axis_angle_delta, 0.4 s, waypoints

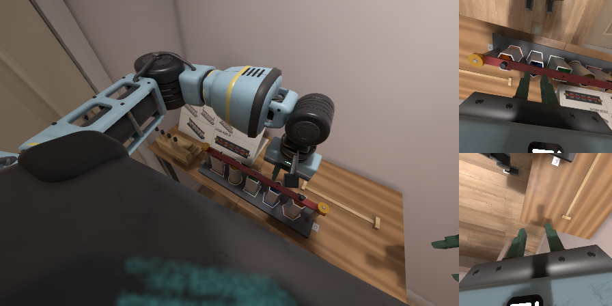R 339 -310 211, 0 0 -100, 91 41 0, 38. L 386 13 168, 1 -1 -100, 10 99 0, 22. Base. Head 28 51. Camera 124 36 552, 56 30 -77, 47 -88 0

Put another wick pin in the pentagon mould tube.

right position: 0.0 0.0 0.0; rotation: -0.63 -0.77 -0.07 0.1
left position: 0.5 14.4 0.6; rotation: 0.22 0.77 0.60 0.8
base: 0.0 0.0 0.0
head: -0.1 0.0
